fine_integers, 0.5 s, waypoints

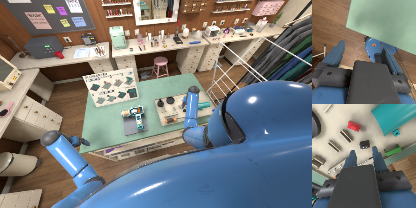R 425 -478 73, 0 1 -100, -61 -79 -1, 42. L 441 370 121, 1 0 -100, 1 -100 0, 94. Base. Camera 94 -31 860, 50 -23 -83, -42 -91 0
42527,-47816,7299,-29671,10051,64,4189,44103,37024,12117,31396,101,84,9400,0,0,0

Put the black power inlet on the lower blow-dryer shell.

42513,-48148,3136,-29779,9976,30,4189,44115,37090,12084,31394,101,79,9400,15,13,1
